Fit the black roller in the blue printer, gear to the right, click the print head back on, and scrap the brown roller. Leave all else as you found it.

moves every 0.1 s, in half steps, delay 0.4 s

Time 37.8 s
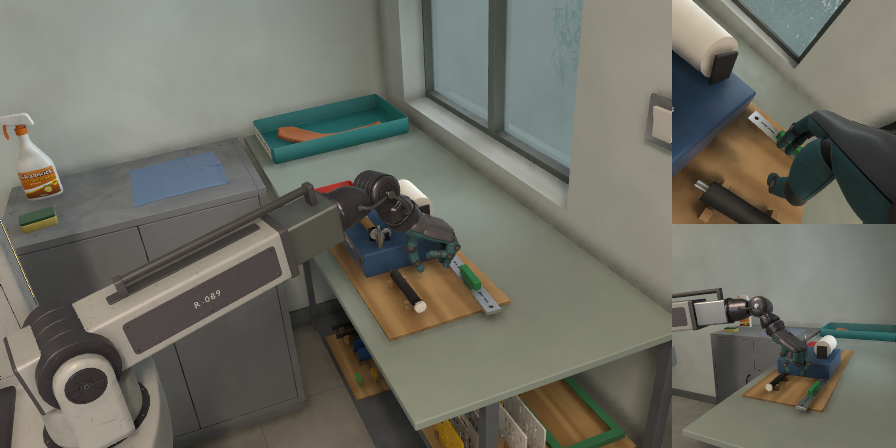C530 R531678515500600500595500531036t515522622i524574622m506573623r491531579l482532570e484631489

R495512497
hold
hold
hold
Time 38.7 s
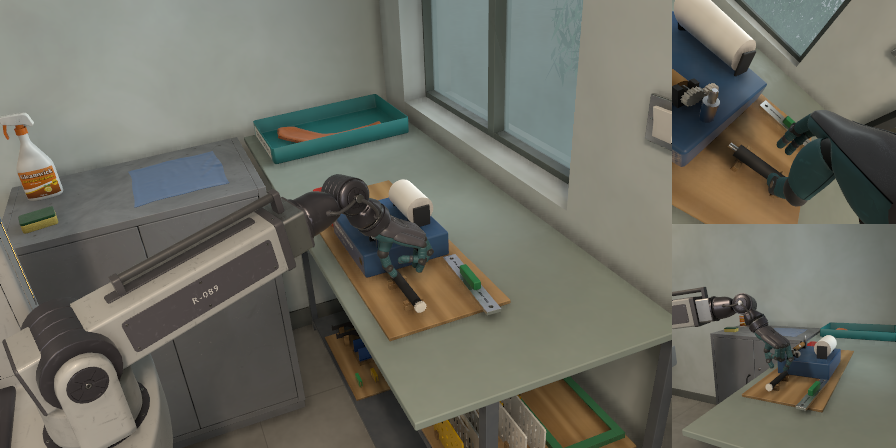C530 R518677511500600500595500531037t515522622i524574622m506573623r491531579l482532570e472631484

R500538498t500504500m500496500
R500528498t500503500i500498500m500496500
R502514500t500503500m500496500
Rt500503500i500498500m500496500
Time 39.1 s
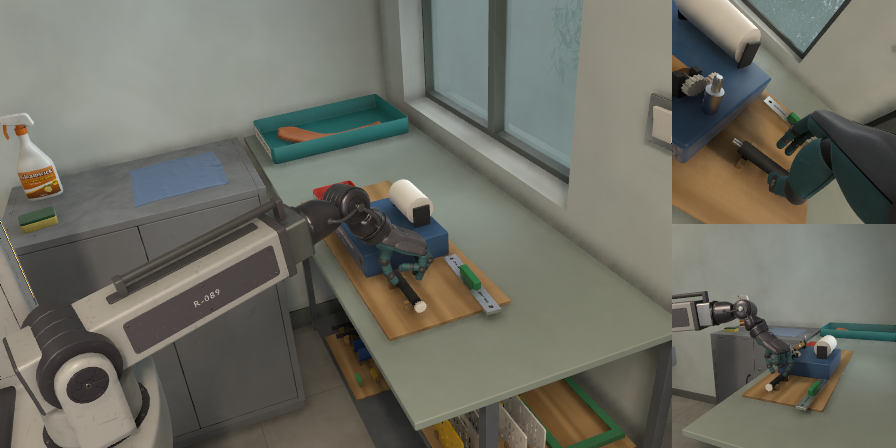C530 R518683511500600500595500531032t515525622i524572622m506571623r491531579l482532570e472634485

Rt500503500m500496500
Rt500504500i500498500m500496500
Rt500499500m500496500
Rt500498500i500498500m500496500
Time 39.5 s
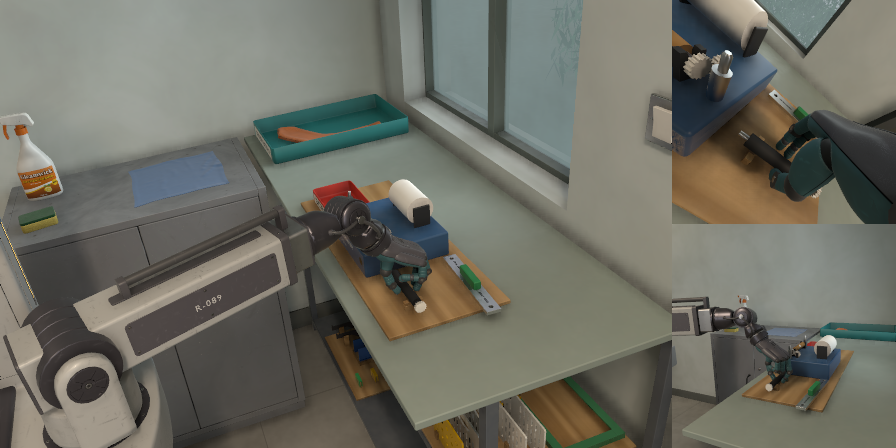C530 R518688511500600500595500531024t515529622i524570622m506566623r491531579l482532570e472639484

Rm500501500
Ri500498501
hold
Ri500496500
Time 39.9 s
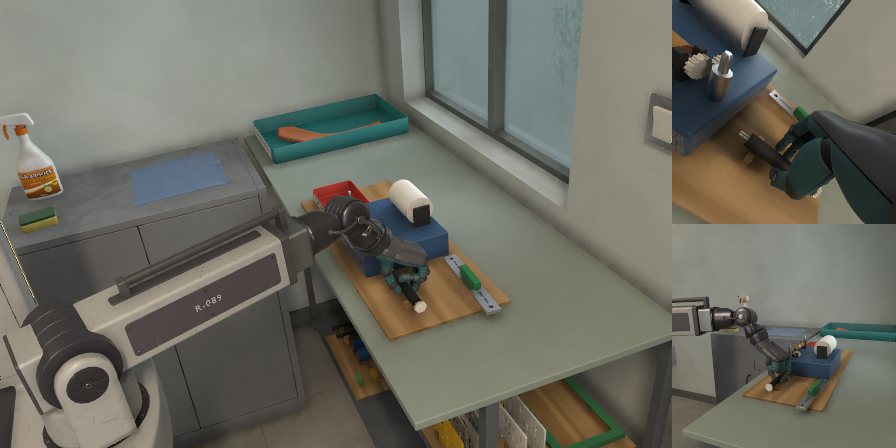C530 R518688511500600500595500531021t515529622i524568622m506562623r491531579l482532570e472639484

Ri500493499
R502494498i500493499
R502482498i500494499
R502460500t500505499i499498500m500498499
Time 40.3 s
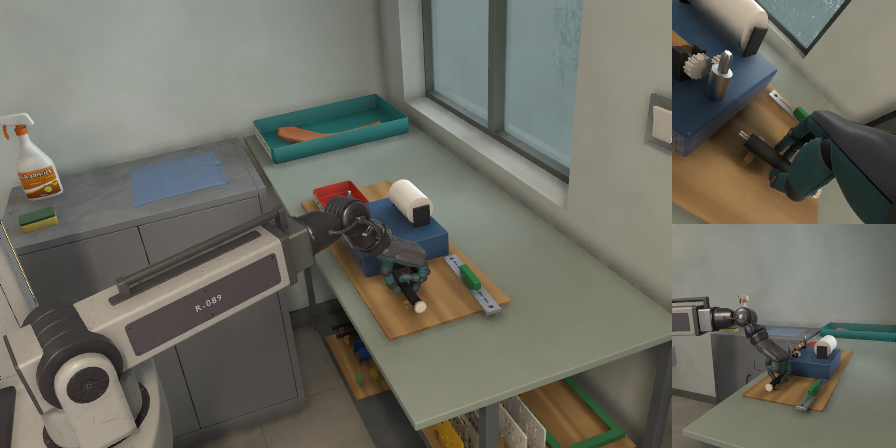C530 R518688511500600500595500531022t515528622i524566623m506563623r491531579l482532570e472639484

R502436500t501512497i498496499m500494498r500499496l501499498
R501416504t502519494i498493498m500490497l501499496
R499404510t502516494i499492498r500499496l502499496
R492412529t499495503i501500500m500502502r500501502l500501503
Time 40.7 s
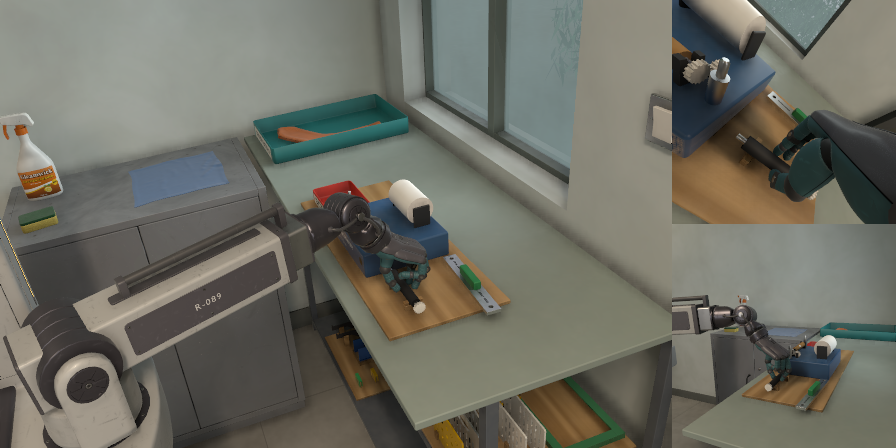C530 R518685511500600500595500531018t515527622i524558622m506563623r491531579l482532570e472638484

R484430555t499494505i501499500m500502503
R475458578t499496504m500500503
R469482593t500503501m500496501
R468496601t500506500i500499500m500495500
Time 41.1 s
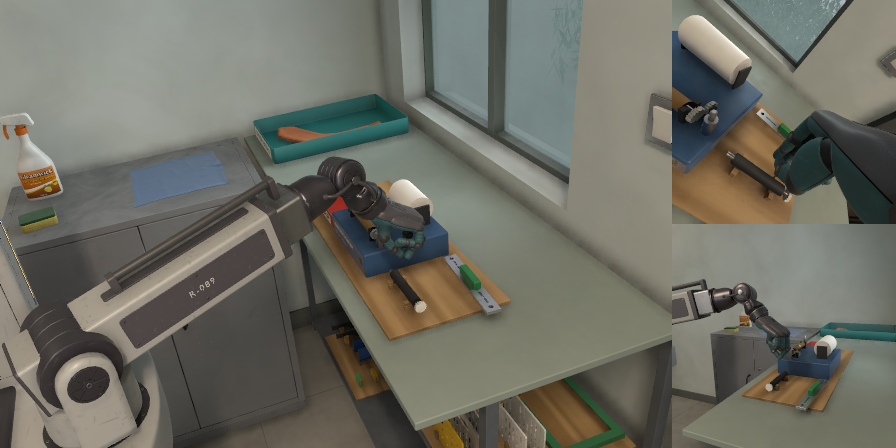C530 R517666513500600500595500531000t516543617i523553621m506554620r491530575l483531566e472624486

R466500602t500506500
R466502600t500505498i499497499m500496498r500499498
R467502596t501512495i499494498m499493497r500499496l501500497
R473510581t502518491i498491496m499490495l501499496
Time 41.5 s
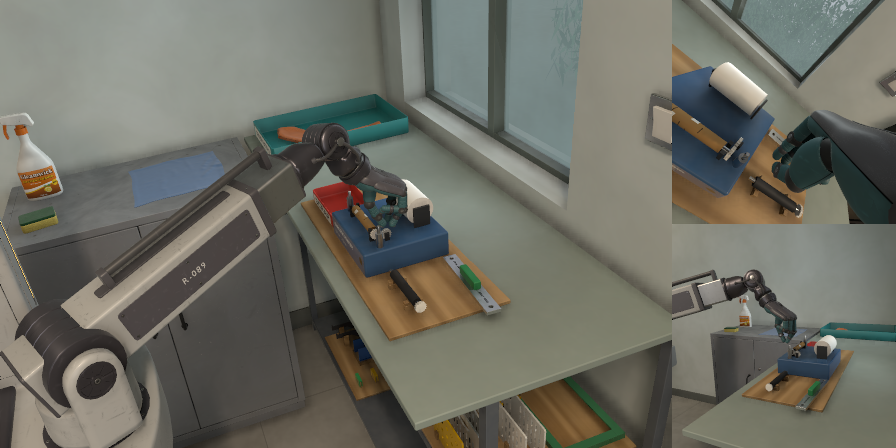C530 R510658531500600500595500531000t515539622i524552621m506554623r491532579l482532570e468615500

R482524557t501508497i499496499m500496498r500499496l502499496
R490532532t500502499i499499500m500499500r500499496l502499496
R498530512r500499496l501499496
R500520502m500498499r500499496
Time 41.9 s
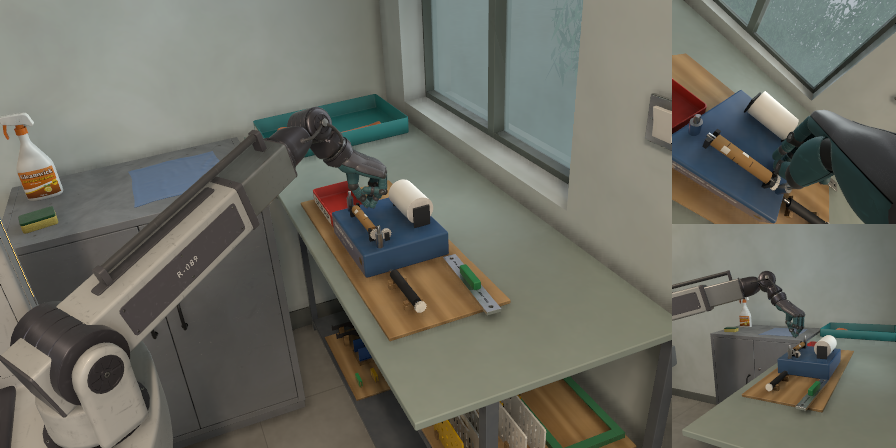C530 R503659553500600499595500531000t515543621i524551620m506551622r491531577l482532568e463615519

R502510498r500499496l500500499
Rr500500497l500501501
hold
hold
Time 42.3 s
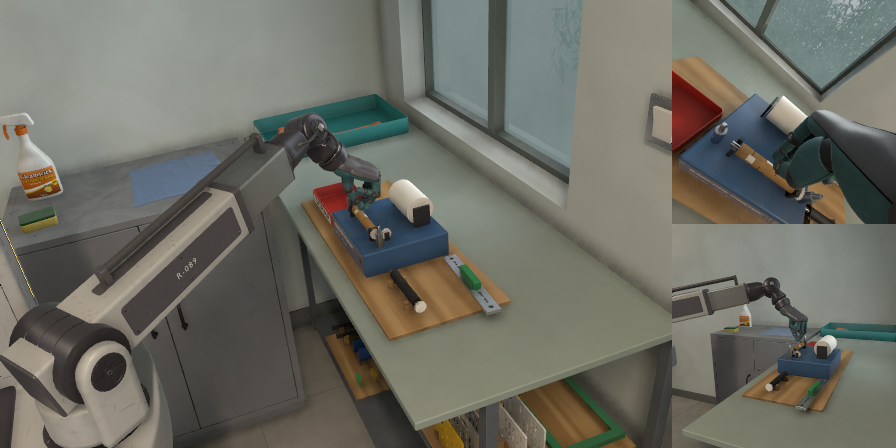C530 R500665559500600500595500531000t515542622i523551620m506551623r492530573l483531563e461620527

Ri500499500m500499500r500500499
Rt500497500i501505502m500505501r500500501l500500502
Rt500487501i501515503m501516501r500501503
Rt500480501i500520503m501521500l500500506
Rt500483500i499516501m499517499r500501503
Rr500501503
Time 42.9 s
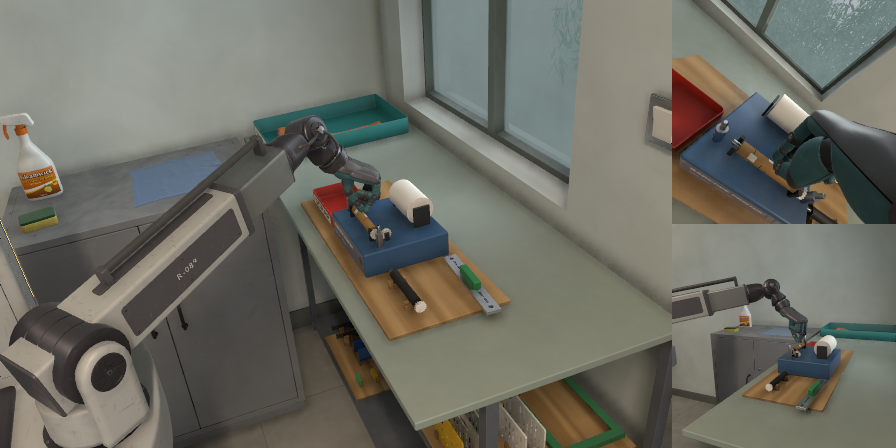C530 R500666559500600500595500531000t515542622i523551620m507551623r492530571l483531563e461621527

Rm499503500r500501502
Rr500500502l500501502
hold
hold
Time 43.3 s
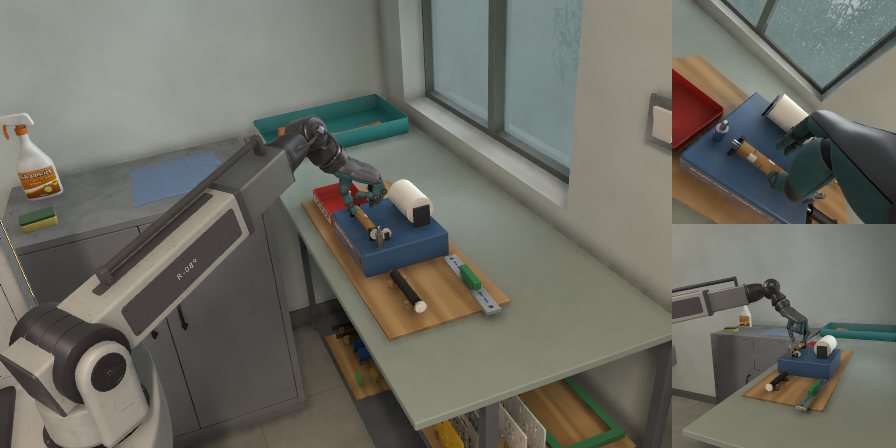C530 R500666559500600500595500531033t515524622i524571623m507572623r492531575l483531567e461621527

Rl500501502
R502508500
R502516500
R502526498
R502534498
R502530498
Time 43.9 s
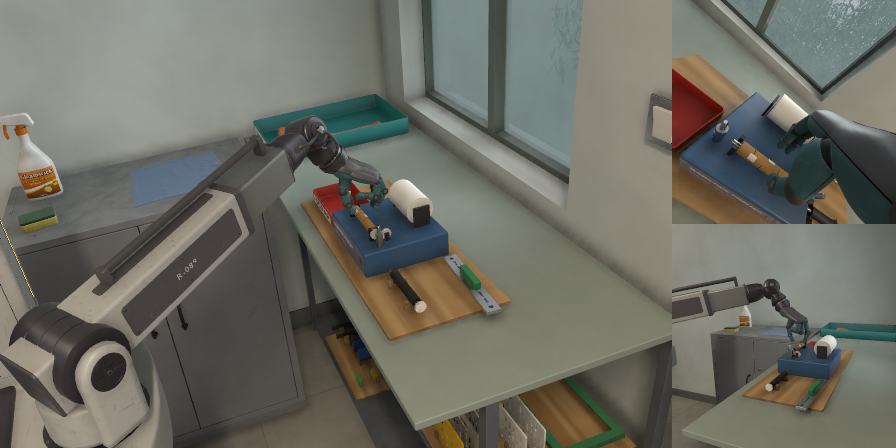C530 R500666559500600500595500531037t515522622i523573623m506574623r492531578l482532570e461621527

R502518498
R502508498
hold
Ri500501500m500499500
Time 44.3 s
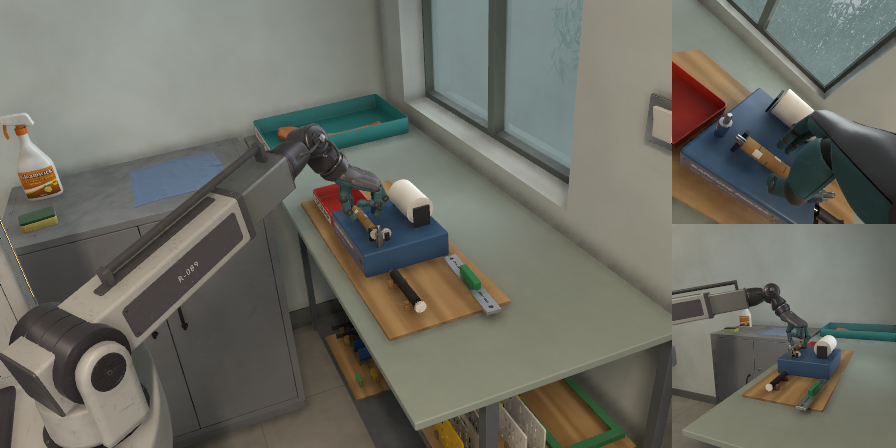C530 R500671559500600500595500531037t515522622i523573623m506574623r492531579l482532571e461625527

Rt500504500i500498500m500496500
Rt500505500i500496500m500494500
Rm500494500
Rt500504500i500496500m500494500
Rt500504500i500496500m500494500
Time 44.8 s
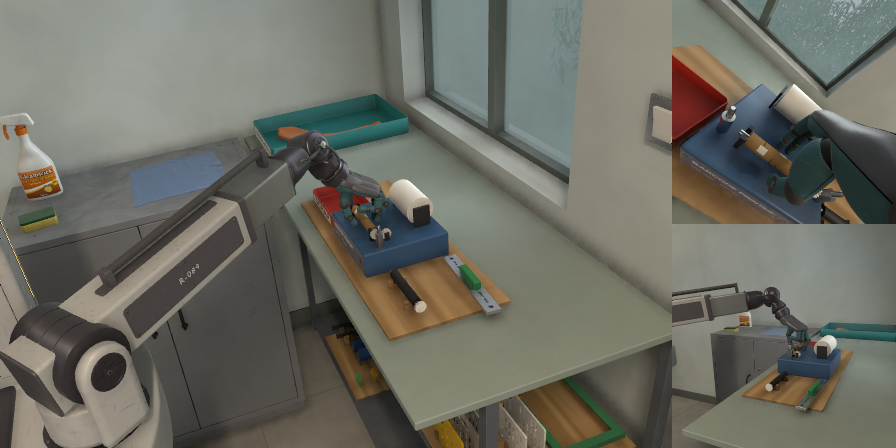C530 R500674559500600500595500531037t515522622i523573623m506573623r492531579l482532571e460627526

Rt500504500i500496500m500494500
Rt500504500i500496500m500494500
Rt500504500i500496500m500494500
Rt500499500i500496500m500500499
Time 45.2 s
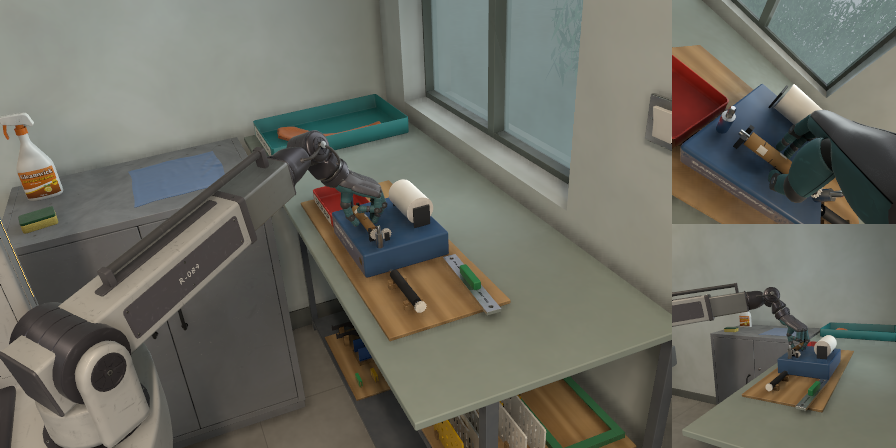C530 R500674559500600500595500531026t515527622i523569623m506566623r492531579l482532571e460627526

Ri500496500
Ri500496499
Ri500495499
Rt501509498i500497500m500496499r500500499l500500499
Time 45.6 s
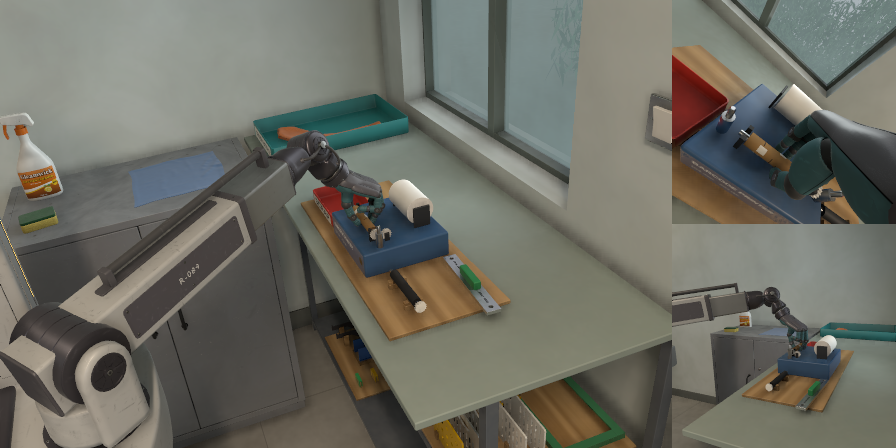C530 R500674559500600500595500531018t515530622i523564623m506561624r492531579l482532571e460627526

Rt502519494i499492498m500491497r500499496l501499497
Rt503527489i498487496m499487494l501499496
Rt503526489i497486496m499487494r500499496l502499496
Rt503526489i497486496m499486494r500499496l502500496
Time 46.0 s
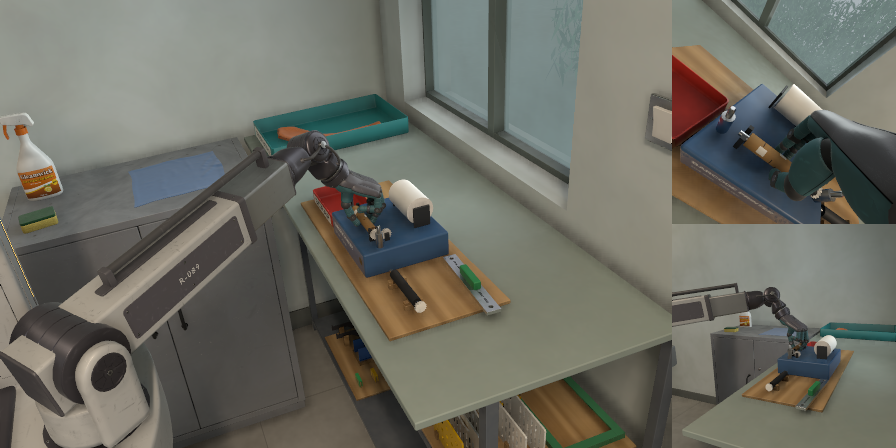C530 R500674559500600500595500531018t515528622i524561622m506562623r492531579l482532571e460627526

Rr500499496l501500496
Rr500499496l501499496
Rm499487494r500499496l501499496
Rt503527488r500499496l501500496
